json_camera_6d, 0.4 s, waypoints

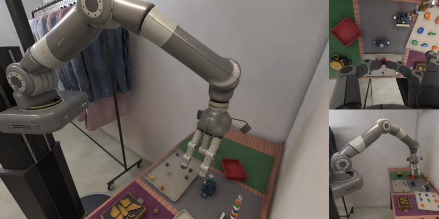R 161 161 544, -4 93 37, -66 26 -71, 7, tips 0 -17 158, 30 113 166, 0 13 160, -30 114 165. Base. Camera 1431, 0 -91 -42
{"arm": {"position": [0.161, 0.161, 0.544], "rotation": [0.753, 0.273, -0.598, -0.656, 0.255, -0.710], "gripper": 0.007, "thumb": [0.000, -0.017, 0.158], "index": [0.030, 0.113, 0.166], "middle": [0.000, 0.013, 0.160], "ring": [-0.030, 0.114, 0.165]}, "base": [0.000, 0.000, 0.000]}

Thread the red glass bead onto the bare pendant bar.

{"arm": {"position": [0.177, 0.153, 0.531], "rotation": [0.753, 0.272, -0.599, -0.656, 0.256, -0.710], "gripper": 0.000, "thumb": [0.000, -0.016, 0.157], "index": [0.030, 0.113, 0.166], "middle": [0.000, 0.010, 0.159], "ring": [-0.030, 0.114, 0.165]}, "base": [0.000, 0.000, 0.000]}
